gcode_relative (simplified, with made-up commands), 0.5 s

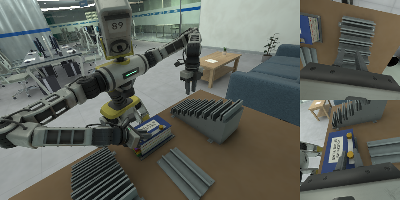R 339 -163 104, 12 80 -59, 99 -15 0, 21. L 386 147 182, 0 0 -100, 29 96 0, 32. Base. Camera 657 -436 544, -59 60 -54, 75 65 -11

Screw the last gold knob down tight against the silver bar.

T1 G91 G1 X-0.4 Y0.0 Z-1.1 A-0.2 B0.0 C0.0 S33.9
